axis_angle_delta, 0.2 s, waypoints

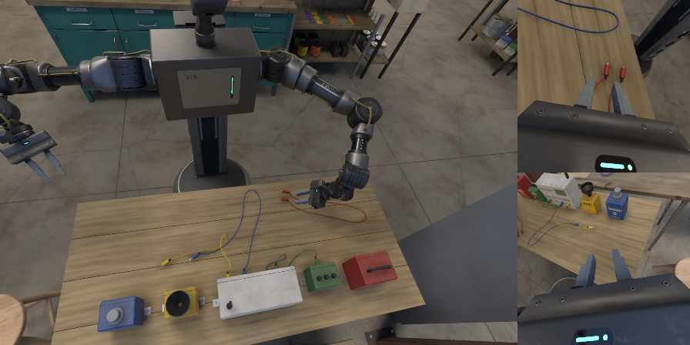R 368 -500 308, 66 38 -64, 50 -87 -1, 30. L 481 306 66, -29 -58 -76, -89 45 0, 31. Camera 872 -90 1020, -48 23 -85, 25 96 12

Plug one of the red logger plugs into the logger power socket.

right position: 0.0 0.0 0.0
left position: -0.3 0.0 -0.6; rotation: 0.18 0.07 -0.98 2.6
